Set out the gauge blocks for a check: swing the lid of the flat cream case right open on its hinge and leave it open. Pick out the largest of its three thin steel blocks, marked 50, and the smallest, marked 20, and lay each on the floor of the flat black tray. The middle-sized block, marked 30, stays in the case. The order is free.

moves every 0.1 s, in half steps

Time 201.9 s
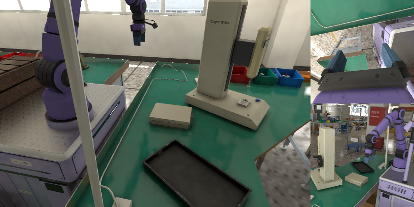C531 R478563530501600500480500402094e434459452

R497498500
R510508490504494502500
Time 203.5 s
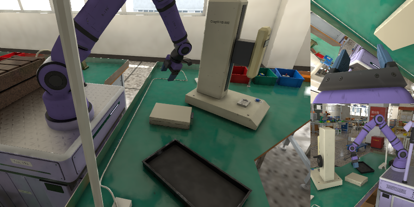C531 R520601491463589526548542423073e484478432

R555548446516470508500
R555548446516470508500
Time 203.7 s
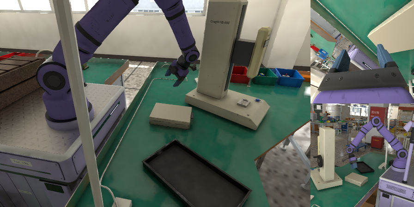C531 R526607485457587526555548432073e492484428

R555550446516470511495
R555550446516470511500
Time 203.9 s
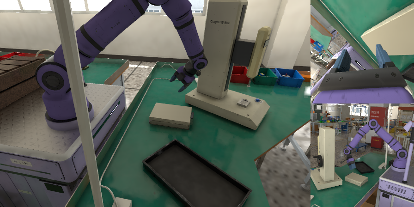C531 R533613479450583526560554441068e500492423

R555550446516470511497
R553548447514470509500
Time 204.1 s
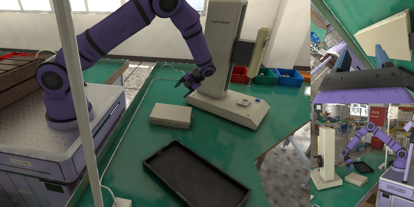C531 R539619473444579525564560452065e507501419

R555550446516470508500
R555548446516470508500
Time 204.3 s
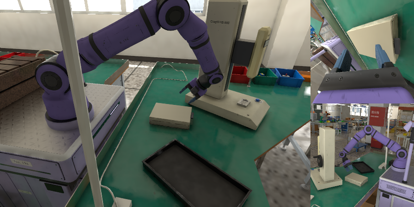C531 R545624467439576523567565464065e513510415

R555548446514470509496
R545542453513474508500
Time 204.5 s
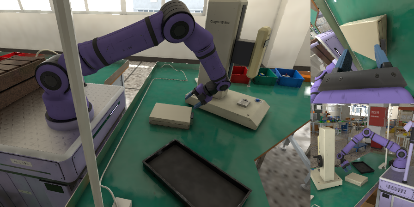C531 R551630461434572520568569475061e518520413

R537536462510480507500
R522520479506488505500
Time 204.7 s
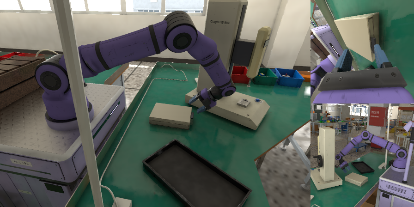C531 R555633457430570518567572482061e520528411

R508508491
hold
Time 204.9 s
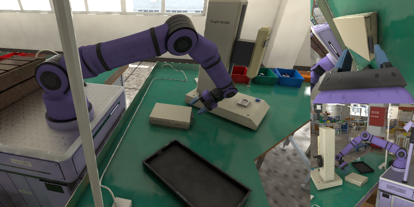C531 R555634457430569517567572483061e521530411

hold
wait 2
R496496501
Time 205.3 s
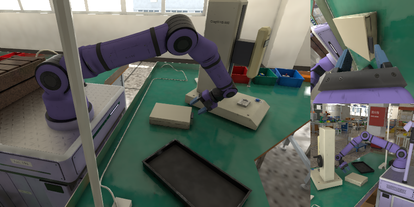C531 R555634457430569517567572483061e521530411

R497494502
hold
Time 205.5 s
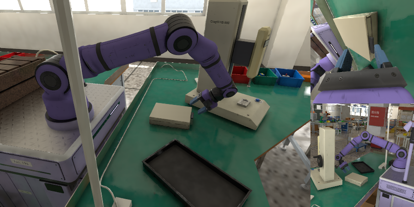C531 R555633457430569517567572483061e521529411

R497498500500498500500
R497498500
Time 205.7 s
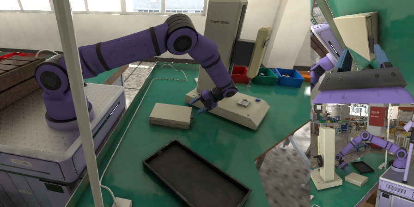C531 R555633457430569517567572483061e521530411

hold
hold
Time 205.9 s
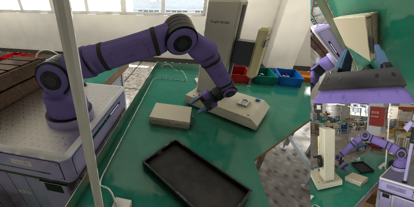C531 R555633457430569517567572483061e521530411

hold
hold
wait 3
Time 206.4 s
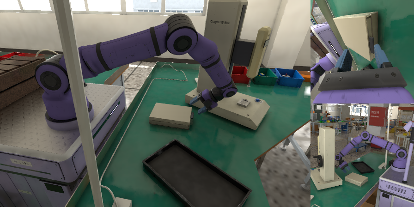C531 R555633457430569517567572483061e521530411

R499498498
hold
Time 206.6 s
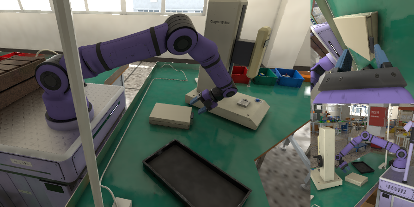C531 R555633457430569517567572483061e521530411

hold
R496502498
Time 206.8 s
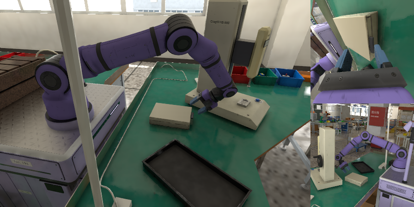C531 R555633457430569517567572483061e521530411

R485516494
R477530490
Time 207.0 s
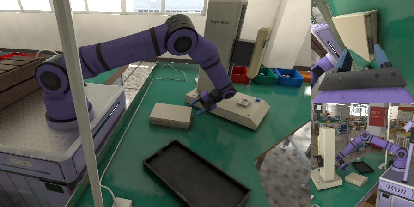C531 R553636456430569517567572483061e521530411

R471536492
R469536496
